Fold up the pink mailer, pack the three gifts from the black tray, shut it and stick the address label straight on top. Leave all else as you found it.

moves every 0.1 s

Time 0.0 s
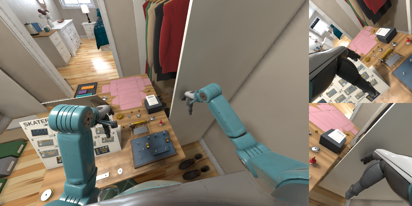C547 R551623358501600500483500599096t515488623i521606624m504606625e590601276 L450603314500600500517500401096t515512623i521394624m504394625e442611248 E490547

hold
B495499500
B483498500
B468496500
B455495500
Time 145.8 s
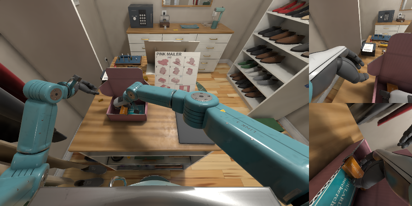C550 R454630350501595533400501501041t515520624i521576625m504577625e535565298 L422594351546580538562501422026t516473625i521432626m504433625e401599255 E500550

Rt500499500i500501500m500501500
Rt500499500i500501500m500501500
Rt500498500i500502500m500502500
R500500500t500498500i500502500m500503500
Rt500494500i500505500m500505500
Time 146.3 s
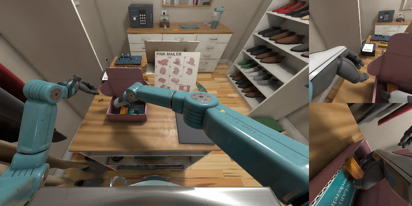C550 R454630350501594533400500501046t515517624i521578626m504579625e535565298 L422594351546580538562501422026t516473625i521432626m504433625e401599255 E500550

Ri500503500m500503500
Ri500502500m500501500
hold
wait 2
R500491500
R500479499t500504500i500497500m500498500
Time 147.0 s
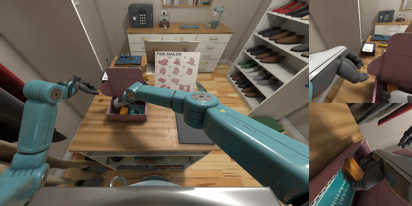C550 R454629349501594533400500501053t515513624i521581626m504581625e535564298 L422594351546580538562501422026t516473625i521432626m504433625e401599255 E500550

R500466498t500506500i500495500m500495500e513479511
R502458494t500497500i500503500m500502500
R511462486t500489500i500511500m500510500e529483512
R522471480t500483500i500517500m500516500e541491510
R533483475t500481500i500517500m500518500e549494508
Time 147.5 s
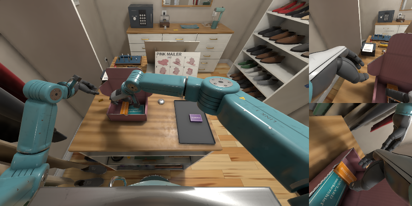C550 R458611344501594533400500501067t515506625i521589626m504588625e548555304 L422594351546580538562501422026t516473625i521432626m504433625e401599255 E500550

R541494474i500512500e551497505
R547501480499500500500e554500500
R550503487e553501496
R552503493e551499493
R553504497e548497490
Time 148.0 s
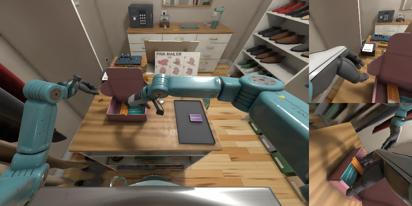C550 R480609335500594533400500501093t515493625i522601626m504600625e576554304 L422594351546580538562501422026t516473625i521432626m504433625e401600255 E500550

R553504499
R553504499
R553504499
R552504499
R552504499
